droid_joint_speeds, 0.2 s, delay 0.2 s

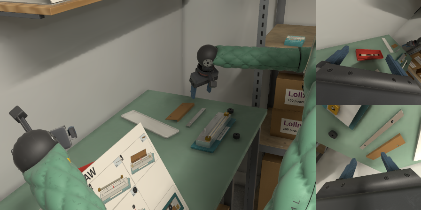R joints -2 49 -10 108 24 -86 55, 630 -567 937, 24 -33 -91, 58 80 -13, 72. L joints 6 46 -13 116 -100 43 -21, 719 269 1129, 58 -72 -38, -70 -68 22, 110. Torso joints 941. Base. Camera 116 865 1584, 41 -81 -42, -90 -44 -3

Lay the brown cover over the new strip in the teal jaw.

[0.60, 0.14, -0.71, -0.26, 0.11, -0.20, -1.54, 0.35, 0.00, 0.00, 0.00, 0.00, 0.00, 0.00, 0.00, 0.00, 0.000, 0.000, 0.000, 0.00]
